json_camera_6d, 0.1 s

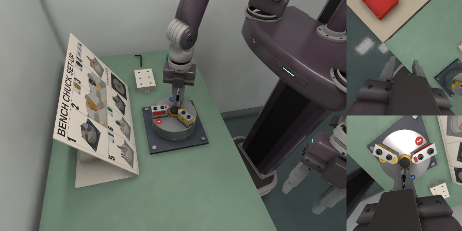R 16 -67 697, -3 64 77, -99 -11 6, 11. L 253 154 396, -26 80 55, -78 -51 37, 48. Base. Camera 624, 4 -63 -77
{"right": {"position": [0.016, -0.067, 0.697], "rotation": [-0.122, 0.764, -0.634, -0.992, -0.113, 0.056], "gripper": 0.011}, "left": {"position": [0.253, 0.154, 0.396], "rotation": [-0.574, 0.332, -0.749, -0.778, -0.506, 0.372], "gripper": 0.048}, "base": [0.000, 0.000, 0.000]}

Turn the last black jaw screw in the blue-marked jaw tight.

{"right": {"position": [0.011, -0.069, 0.698], "rotation": [-0.609, 0.599, -0.520, -0.793, -0.485, 0.370], "gripper": 0.000}, "left": {"position": [0.252, 0.154, 0.396], "rotation": [-0.574, 0.331, -0.749, -0.778, -0.506, 0.372], "gripper": 0.048}, "base": [0.000, 0.000, 0.000]}
